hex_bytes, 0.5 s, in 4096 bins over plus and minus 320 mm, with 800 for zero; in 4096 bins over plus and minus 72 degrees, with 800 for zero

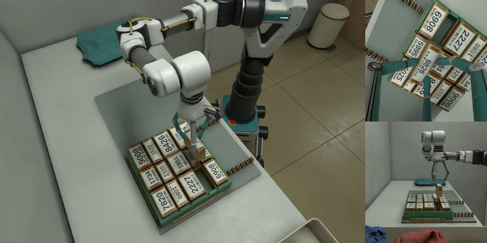R 27 693 414, 4 100 -4, -84 1 -54, 37, tips 0 -22 201, 22 14 200, -21 15 200. Base. Camera 875, -1 82 57, 100 1 0

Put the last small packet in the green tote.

9628418BB7F782082FDFD800800800800800800800800800800800800
